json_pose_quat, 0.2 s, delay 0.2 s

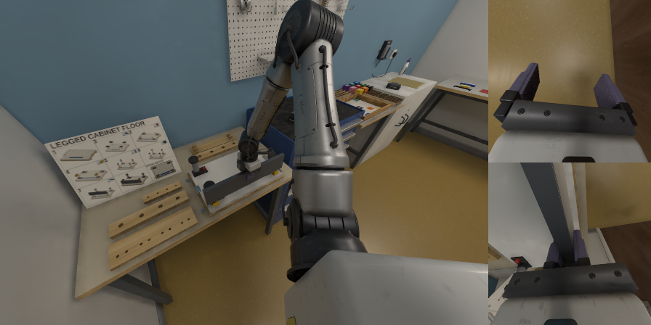R 190 -550 965, 0 1 -100, -61 79 0, 16. L 74 360 392, -31 44 -84, 93 31 -19, 94. Base. Head -85 44. Camera 167 -82 1490, 6 -72 -69, -100 -9 0
{"right": {"position": [0.190, -0.550, 0.965], "rotation": [0.001, -0.322, 0.947, 0.003], "gripper": 0.016}, "left": {"position": [0.074, 0.360, 0.392], "rotation": [0.267, -0.582, -0.764, -0.082], "gripper": 0.094}, "base": [0.000, 0.000, 0.000], "head": [-1.482, 0.768]}

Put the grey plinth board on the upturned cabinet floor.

{"right": {"position": [0.190, -0.550, 0.956], "gripper": 0.000}, "left": {"position": [0.075, 0.360, 0.392]}, "head": [-1.480, 0.769]}
